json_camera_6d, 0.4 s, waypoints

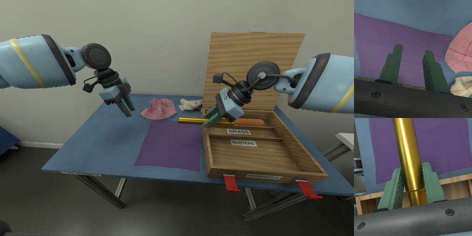R 108 11 436, -58 57 58, 9 -66 74, 27. L -194 -28 485, 25 74 63, 10 -66 74, 30. Base. Head 5 42. Camera 450, 0 -74 -67
{"right": {"position": [0.108, 0.011, 0.436], "rotation": [-0.812, -0.480, -0.332, 0.089, -0.664, 0.743], "gripper": 0.027}, "left": {"position": [-0.194, -0.028, 0.485], "rotation": [-0.963, 0.123, 0.239, 0.100, -0.662, 0.743], "gripper": 0.030}, "base": [0.000, 0.000, 0.000], "head": [0.086, 0.732]}

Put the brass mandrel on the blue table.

{"right": {"position": [0.001, -0.011, 0.480], "rotation": [-0.812, -0.481, -0.331, 0.096, -0.670, 0.736], "gripper": 0.001}, "left": {"position": [-0.171, -0.041, 0.525], "rotation": [-0.971, 0.106, 0.215, 0.091, -0.665, 0.742], "gripper": 0.030}, "base": [0.000, 0.000, 0.000], "head": [0.084, 0.732]}
